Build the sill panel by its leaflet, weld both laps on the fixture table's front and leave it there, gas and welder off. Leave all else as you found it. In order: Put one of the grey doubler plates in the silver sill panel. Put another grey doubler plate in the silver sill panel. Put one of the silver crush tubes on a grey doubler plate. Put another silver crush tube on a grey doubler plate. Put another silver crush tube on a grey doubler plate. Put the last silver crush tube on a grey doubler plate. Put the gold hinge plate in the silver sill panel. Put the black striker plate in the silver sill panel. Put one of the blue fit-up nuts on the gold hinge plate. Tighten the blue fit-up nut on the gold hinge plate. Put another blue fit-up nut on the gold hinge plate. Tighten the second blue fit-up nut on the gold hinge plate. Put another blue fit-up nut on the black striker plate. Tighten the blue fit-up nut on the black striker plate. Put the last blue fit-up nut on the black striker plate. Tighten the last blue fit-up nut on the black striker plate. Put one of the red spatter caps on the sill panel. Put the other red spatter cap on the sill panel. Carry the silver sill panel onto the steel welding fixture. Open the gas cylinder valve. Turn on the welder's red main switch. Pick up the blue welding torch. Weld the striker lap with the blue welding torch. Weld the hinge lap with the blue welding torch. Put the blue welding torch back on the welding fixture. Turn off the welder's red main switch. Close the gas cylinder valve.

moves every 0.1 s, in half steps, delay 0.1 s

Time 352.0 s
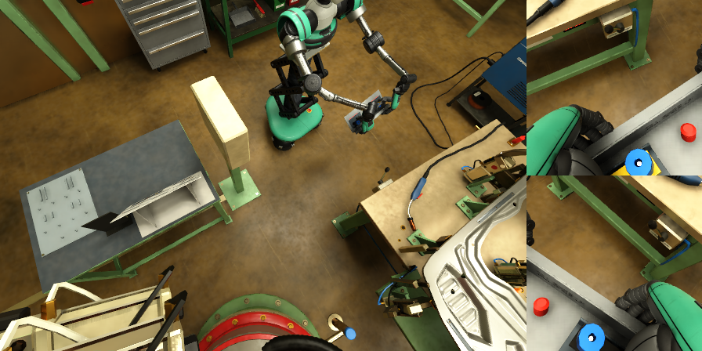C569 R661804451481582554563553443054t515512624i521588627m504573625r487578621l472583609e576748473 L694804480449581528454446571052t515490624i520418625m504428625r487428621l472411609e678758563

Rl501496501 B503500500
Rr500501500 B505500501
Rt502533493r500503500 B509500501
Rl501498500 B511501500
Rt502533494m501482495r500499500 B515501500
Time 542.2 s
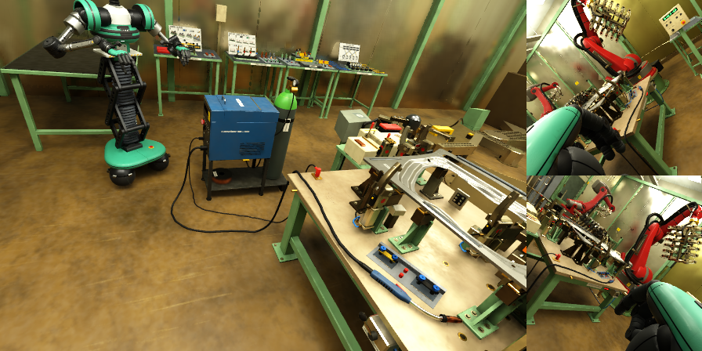C534 R315622681546586480579450466050t515502624i515591625m506543575r490540566l478539560e192616709 L375623765534586463442550564022t515472625i524435625m506434625r490460566l479461560e327624877

R500458500e501458504 L500456500e492460496
R500462500e499458506 L500462500e491462497
R500470500e497462507 L500470500e489466498
R500480500e499474506 L500480500e491478497
R500488500 L500488500e494492494
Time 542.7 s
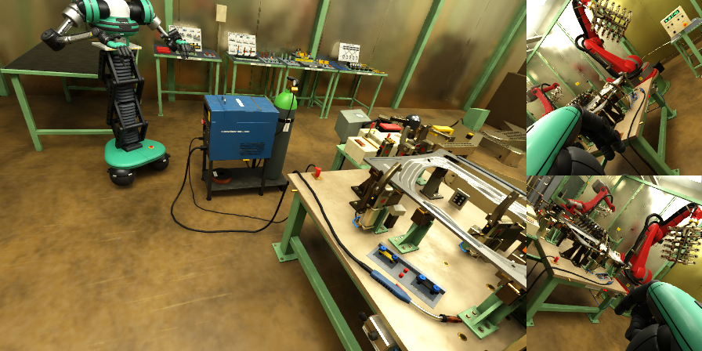C534 R315612681546587480580450466050t515502624i515591625m506543575r490540566l478539560e192606710 L375613765534586463442550564022t515472625i524435625m506434625r490460566l479461560e325614876

Le497504495
hold
L500496500
hold
hold
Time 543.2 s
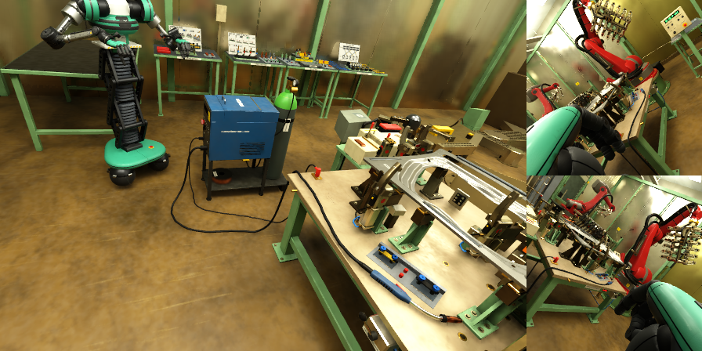C534 R315611681546587480580450465050t515502624i515591625m506543575r490540566l478539560e192604710 L375612765534586463442550564022t515472625i524435625m506434625r490460566l479461560e324614876

hold
B501505499
B504514496
B507525492
B511536489
B513546486
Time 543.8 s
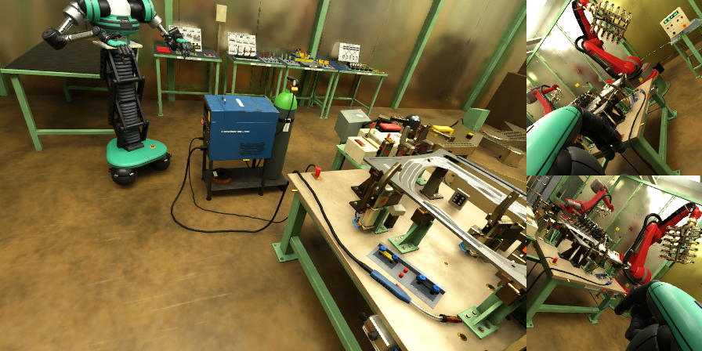C534 R316611682546587480579450465050t515502624i515591625m506543575r490540566l478539560e195604714 L377611766534586462443550565022t515472625i524435625m506434625r490460566l479461560e329614878

B516554483
B518560481
B520566480
B520569479
B521570479
